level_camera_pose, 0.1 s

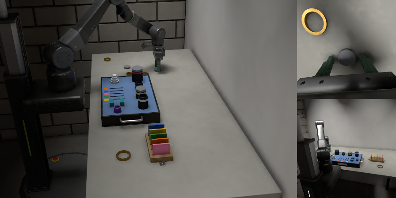R 48 883 1995, 0 100 0, -12 0 99, 67. Base. Camera 903, 0 49 87, 100 1 0
R512721749500600500488500599067 B500500500

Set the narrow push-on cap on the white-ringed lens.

R512722749500600500488500599067
